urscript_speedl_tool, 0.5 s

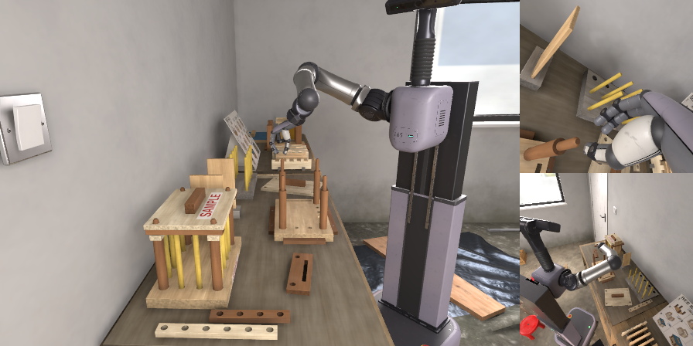R 65 256 1135, 1 100 2, -84 0 54, 21, tips 13 22 105, 20 56 106, 5 56 106, -8 34 53. Base. Camera 483, -1 28 96, 100 2 0

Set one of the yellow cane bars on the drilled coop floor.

speedl(in_tool([-0.056, 0.198, 0.003, 0.00, 0.02, 0.00]), a=5)
rq_move(190)
set_thumb([0.000, 0.002, 0.000])
set_index([0.000, 0.000, 0.000])
set_middle([0.000, 0.000, 0.000])
set_ring([0.000, 0.000, 0.000])
set_base([0.000, 0.000, 0.000])
